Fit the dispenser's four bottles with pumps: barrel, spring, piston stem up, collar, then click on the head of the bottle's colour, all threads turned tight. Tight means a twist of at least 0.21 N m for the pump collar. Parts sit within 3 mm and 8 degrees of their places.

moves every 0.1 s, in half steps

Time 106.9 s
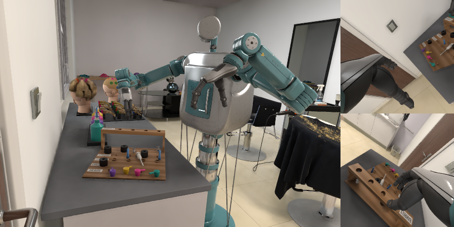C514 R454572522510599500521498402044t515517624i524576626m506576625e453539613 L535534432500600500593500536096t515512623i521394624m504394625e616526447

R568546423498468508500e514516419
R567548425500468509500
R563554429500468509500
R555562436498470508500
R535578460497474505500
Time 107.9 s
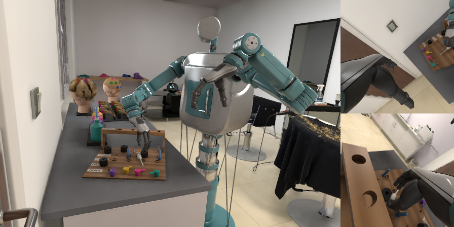C514 R473601500500600500558500419044t515517624i524576626m506576625e465549588 L535533432500600500593500536096t515512623i521394624m504394625e616526447

hold
hold
hold
R507512504
R511524508500498500500
R511530508
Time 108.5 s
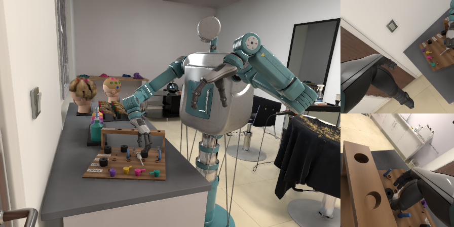C514 R474604501500600500559500419044t515517624i524576626m506576625e465551589 L535534432500600500593500536096t515512623i521394624m504394625e616526447

R506530506t500503500i500497500m500497500
R504528502t500505500i500495500m500495500
R502524501i500495500
R500514500t500505500i500495500m500495500
Rt500504500i500494500m500495500
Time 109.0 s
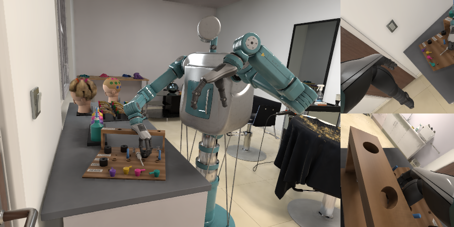C514 R475610501500600500559500419035t515521624i524571626m506571625e467553589 L535534432500600500593500536096t515512623i521394624m504394625e616526447

R500500500t500504500i500494500m500495500
Rt500499500i500499500m500498500
Rt501510498i499496499m500497499
Rt502521495i499492498m500493497
Rt502528491i498487496m500489495
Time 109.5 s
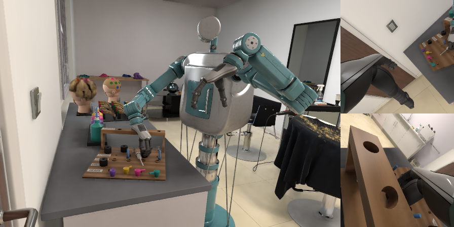C514 R475610501500600500559500419028t515524624i524568626m506567625e467553589 L535534432500600500593500536096t515512623i521394624m504394625e616526447

Rt502525492
Rt502523493m500489496
Rt501518495i499489497m500491497
R500498500
R500484500
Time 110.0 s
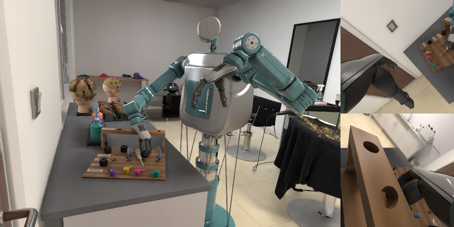C514 R475610501500600500559500419027t515525624i524567626m507567625e467553589 L535534432500600500593500536096t515512623i521394624m504394625e616526447

R500466500
R500442500502504501500
R497420501500506500500e473468508
R484408512500508500500
R469410524500512500500t502520495i498489497
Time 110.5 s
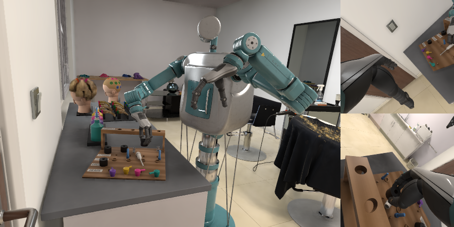C514 R474596502500600500556500417027t515525624i525567626m507567625e462547592 L535534431500600500593500536096t515512623i521394624m504394625e616526447

R449422541500514500500
R434436551500512500500t502523493i498487496m499489496
R430442555501512498500t503525492i498486496m499488496
R428444554501514498500t503526492
R427444556500514500500t502520494i498489497m500491497
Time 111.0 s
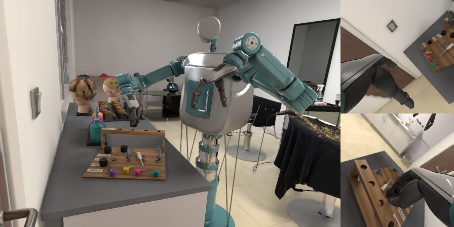C514 R459576514500600500546500411027t515525624i524567625m506566625e454539605 L535534432500600500593500536096t515512623i521394624m504394625e616526447

R426446558500512500500t502519495m500492497
R424450557500512500500
R423456559503514499500
R421462562503514499500e488468544
R419466563500514500500e491470543
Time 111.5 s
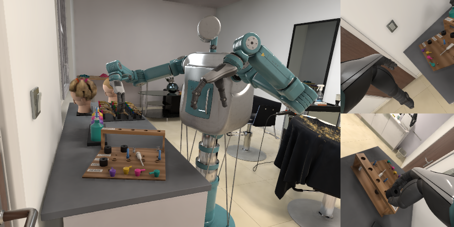C514 R437562532500600500533500406027t516525624i524567625m506566625e450531618 L535534431500600500593500536096t515512623i521394624m504394625e616526447

R419474563500514500500e495476538
R416478564500514500500
R416486564500514500500
R415490566500514500500
R415492566502514501500
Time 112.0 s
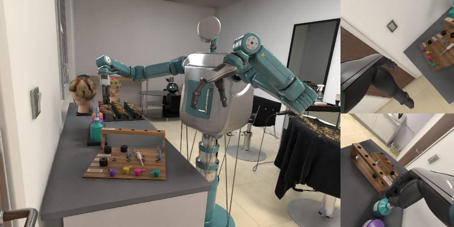C514 R417557548500600500522499402027t516525624i524567625m506566625e449526626 L535534432500600500593500536096t515512623i521394624m504394625e616526447

R418496565502512501500t502520494m500491497
R430512553502512501500t502523493i498487496m500490496
R446526541500512500500t502526492i498486496m499489496
R470534522t502527491m499488495
R489532508501504503500t502520494i498489497m499491497
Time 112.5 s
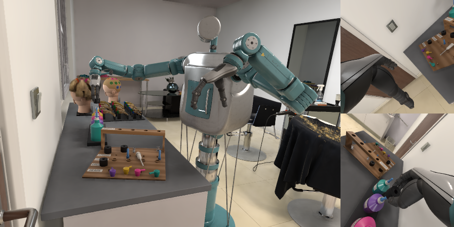C514 R398561563501600500511499401027t515525624i524567625m506566625e449525626 L535534432500600500593500536096t515512623i521394624m504394625e616526447

R500520500t502519495m500492497
hold
Ri499489497
hold
hold
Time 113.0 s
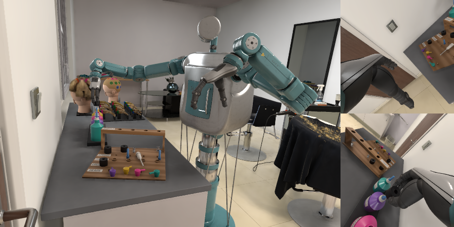C514 R398564563500600500510500401027t516525624i524567625m506566625e449526626 L535534432500600500593500536096t515512623i521394624m504394625e616526447

R501514498
R499528497
R498538499
R498538499
R499528497
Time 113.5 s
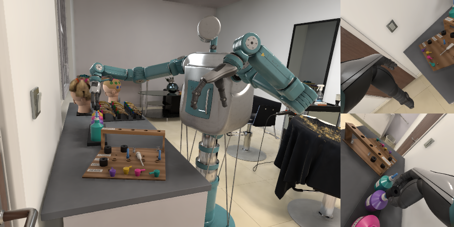C514 R398570562500600500510500401027t516525624i524567625m506566625e450529626 L535534432500600500593500536096t515512623i521394624m504394625e616526447

R501520498
R500514500
R500512500
R500506500
hold
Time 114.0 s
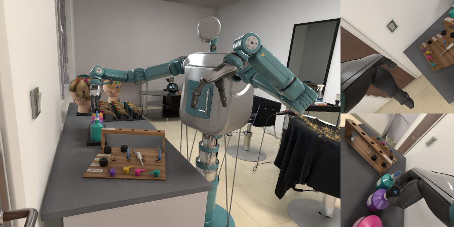C514 R398574562500600500510500401027t516525624i524567625m506566625e451530625 L535534432500600500593500536096t515512623i521394624m504394625e616526447

hold
R502510501
R502520501
R502526501
R502522501500506500500e503504511
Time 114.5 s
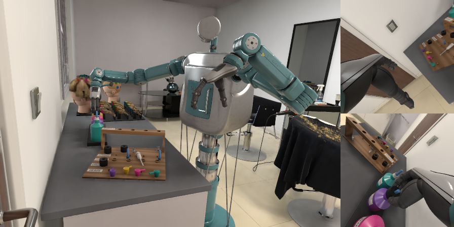C514 R398578562500600500510500401027t516525624i524567625m506566625e451532625 L535534432500600500593500536096t515512623i521394624m504394625e616526447

R500514500500540500500
R499506502500578500500t501522494i498488497m500491497
R502502501500592500500t501521494i498489497
R503502499500590500500t502523493i498488497m500490497
R501502498498590499500t503525492i498486496m499489496
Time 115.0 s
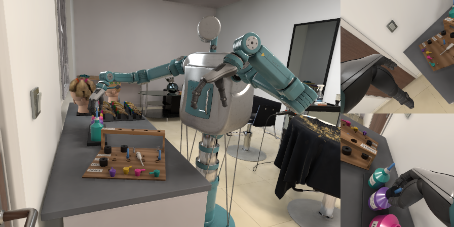C514 R399580562500600501450501413027t515525624i524567625m506566625e455532639 L535533432500600500593500536096t515512623i521394624m504394625e616526447

R501502498498592499500t503527491m499488495
R501502498500596500500
R501502498500600500500
R499502497500604500500
R499502497500606500500
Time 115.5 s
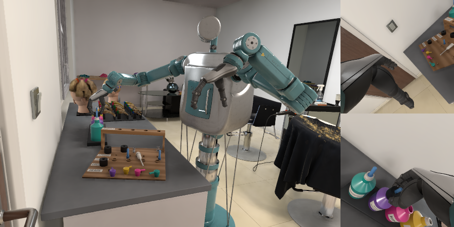C514 R399580563500600500401500484027t514525624i524567625m506566625e455537633 L535533432500600500593500536096t515512623i521394624m504394625e616526447

R499502497500606500500
R499502497502604501500
R499502497503604499500
R499502497501604498500
R502502496501602498500t506527491e499466395
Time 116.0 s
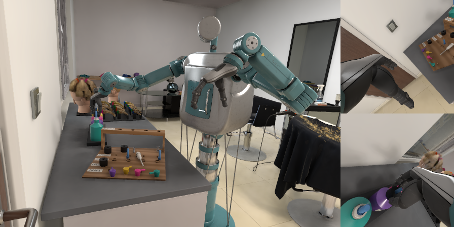C514 R398580562499600500424500565027t513525624i524566625m506566625e454541606 L535533432500600500593500536096t515512623i521394624m504394625e616526447

R504504497501596498500e491434407
R503502499501584498500t504519495i498490497m500492497e497432417
R503500499501548498500t500505499i499497499m500497499
R503500499501512498500t499499500i500501500m500501500
R502500501501494498500t499498500m500501500
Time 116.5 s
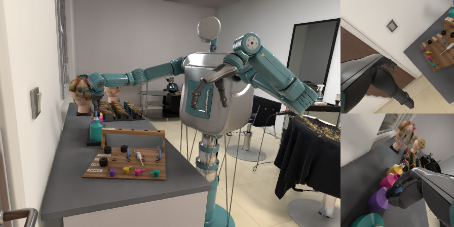C514 R399580562500600500479500598028t515524624i524568626m506567625e453530591 L535534431500600500593500536096t515512623i521394624m504394625e616526447

R502500501500480500500t499498500i500501500m500501500e492502528
R503500499500448500500t499498500i500502500m500502500
R500500500500416500500t499495500i500506500m500507500
R499500502501400498500t500494500i500508500m500509500
R500500500499396497500t501496500m500506500e490496608
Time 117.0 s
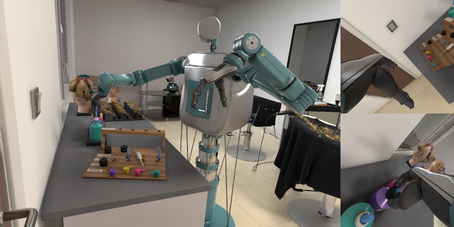C514 R399580562499600500438499578038t514520624i524573626m506572625e451532609 L535534432500600500593500536096t515512623i521394624m504394625e616526447

R503500499499394497500i500502500m501502500
R503498499498394499500
R501498498498394499500
R498498499498394499500e510474583
R498500499498396499500
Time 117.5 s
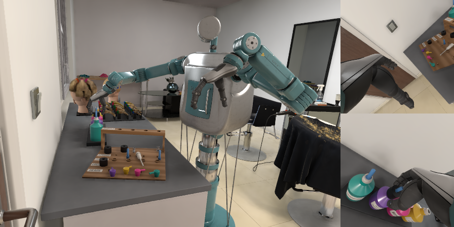C514 R399580562500600501402500482045t515517624i524577626m507576625e452528634 L535533432500600500593500536096t515512623i521394624m504394625e616526447

R498498499498400499500
R498498499498408499500e505478530
R496498500498416499500
R496496500498420499500
R498498499498420499500
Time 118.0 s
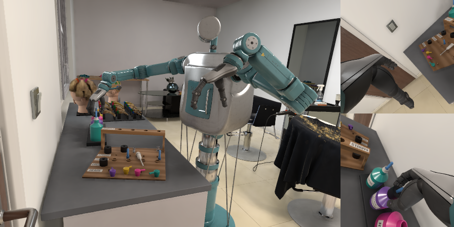C514 R399580563500600501442501419045t515517624i524577626m507576625e453524641 L535534432500600500593500536096t515512623i521394624m504394625e616526447

R498498499497420501500t500502500i500498500
R501500498497432501500t500506500i500494500m500495500
R501500498500452500500i500494500
R501500498500472500500t500505500i500494500m500495500
Rt500504500i500493500m500495500
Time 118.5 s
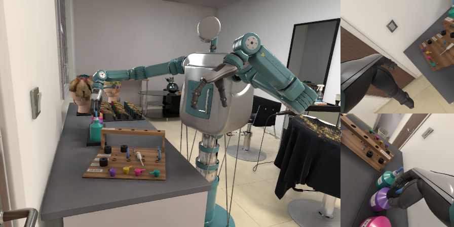C514 R399580562500600500497500400034t515522624i524570626m507572625e451526632 L535534432500600500593500536096t515512623i521394624m504394625e616526447

Rt500504500i500493500m500495500
Rt500499500i499493500m500499500
Rt501506499i499496499m500497499
R499500502502522501500t502516496i498493497m499493497
R499502502502556501500t502524493i498490496m499489496
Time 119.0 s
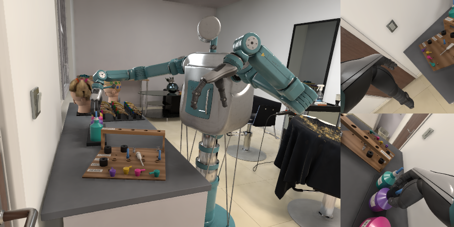C514 R399580562500600500492500400028t515524624i524565626m506569625e451526633 L535534431500600500593500536096t515512623i521394624m504394625e616526447

R499500502500578500500t502519495i499491497m500492497
R499500502500582500500t501520494i499489497m500491497
R499500502500582500500t502522493i498487496m500489496
R501500503500584500500t502524492i497486496m499488496
R501500503500588500500
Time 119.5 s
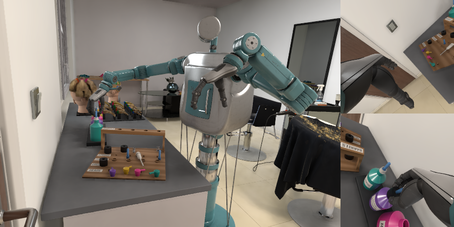C514 R399580562500600501427501431026t515526624i524566625m506569625e453524641 L535534431500600500593500536096t515512623i521394624m504394625e616526447

R501500503500592500500
R499500502499598502500
R499500502502600501500
R501500503502600501500e487514423
R501500503500600500500
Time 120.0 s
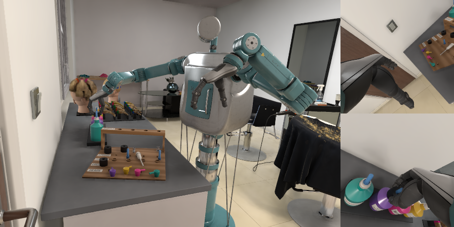C514 R399580562500600500401500513026t515527624i524566626m506569625e450529628 L535534431500600500593500536096t515512623i521394624m504394625e616526447

R501500503500600500500
R502500501501600498500
R502500501503598499500
R502500501502594501500
R503500499500590500500
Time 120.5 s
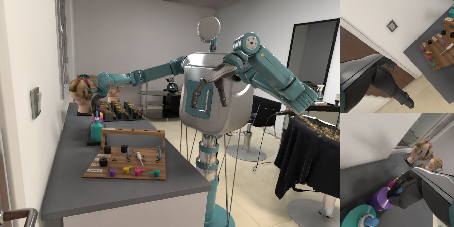C514 R399580562500600500442500581026t515526624i524566626m506569625e451531602 L534534431500600500593500536096t515512623i521394624m504394625e616526447

R503500499500572500500t500514496i499491497m500493497
R503500499500536500500t500502500i500498500m500499500
R503500499500506500500t500499500i500501500m500501500
R503500499500492500500t500499500i499502500m500501500
R501500498498474499500t500499500i499502500m500502500e490504531
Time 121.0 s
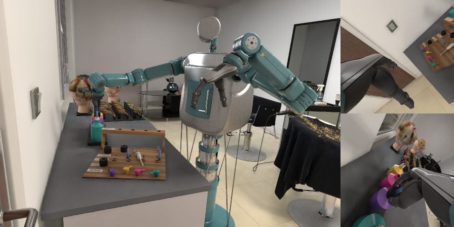C514 R399580563499600501478499598030t516524624i524568626m506570625e453530592 L535533432500600500593500536096t515512623i521394624m504394625e616526447

R499500497499440497500t500498500i500502500m500502500
R500500500500412500500t500493500i500508500m500507500
R500502500500402500500i500509499m500507500e486502606
R500502500501400498500i500506499m501504500
R501500498499402497500i500501500m501500500
